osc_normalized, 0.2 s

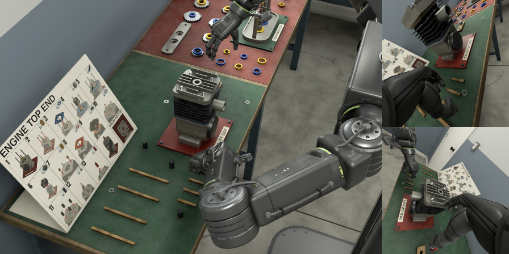R 494 -166 1064, 2 -1 -100, 59 81 1, 74, tips 12 -4 105, 20 83 105, 5 83 106, -8 34 55, -18 32 49. L 425 140 866, 0 1 -100, -80 60 1, 15, tips 14 -20 91, 14 -59 92, 5 -36 62, -8 -34 56, -18 -33 50. Base. Camera 150 930 1954, 26 -63 -73, -92 -38 1

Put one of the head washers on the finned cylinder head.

[-0.052, -0.161, 0.020, 0.014, 0.011, -0.227, -0.82, 0.000, 0.000, 0.000, 0.000, 0.000, 0.000, 0.000, 0.000, 0.000, 0.000, 0.000, 0.000, 0.000, 0.000, 0.000, -0.012, -0.048, -0.129, -0.005, 0.006, -0.033, 0.62, 0.000, 0.000, 0.000, 0.000, 0.000, 0.000, 0.000, 0.000, 0.000, 0.000, 0.000, 0.000, 0.000, 0.000, 0.000, 0.000, 0.000, 0.000]
